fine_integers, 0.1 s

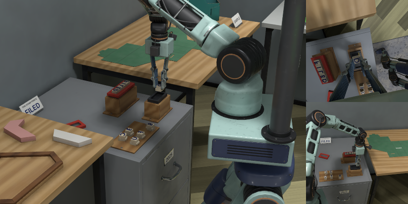R 335 -469 845, -1 0 -100, -97 25 1, 21. Base. Camera 40 1317 1694, 16 -87 -46, -98 -18 0
33510,-46920,84455,19149,-24839,-137,2096,0,0,0

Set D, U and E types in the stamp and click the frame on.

33417,-47222,84355,18678,-25147,-54,1632,-18,16,0
